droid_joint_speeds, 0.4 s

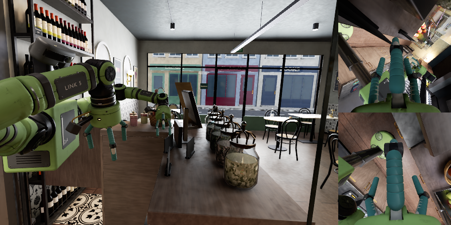R joints -34 105 68 129 127 -92 -20, 317 -235 138, 6 26 -96, 97 -23 0, 102. L joints 118 41 -124 80 -15 65 -116, 526 98 104, -8 -77 -63, 79 -43 44, 57. Torso joints 887. Camera 394 -803 329, 17 98 -14, 99 -17 2

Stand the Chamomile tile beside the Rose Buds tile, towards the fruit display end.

[0.01, -0.01, 0.00, 0.01, 0.01, 0.00, 0.01, 0.00, -0.21, -0.07, 0.04, -0.11, -0.03, -0.08, -0.09, 0.60, 0.000]
